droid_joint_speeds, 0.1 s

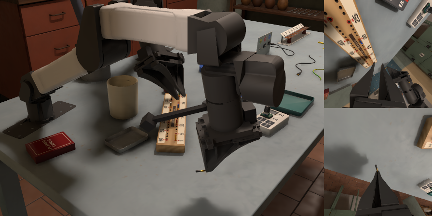R joints -6 61 27 85 79 -40, 547 -347 54, 14 18 -97, -57 82 6, 2. L joints 62 37 74 27 109 -40, 390 -152 85, 57 -40 -72, 79 5 61, 18. Camera 720 -833 441, -43 77 -46, 87 49 0

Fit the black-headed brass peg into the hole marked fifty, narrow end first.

[0.16, -0.74, 0.75, -0.13, -0.39, 0.67, 1.00, 0.19, 0.08, 0.03, -0.42, 0.49, -1.01, 0.77]
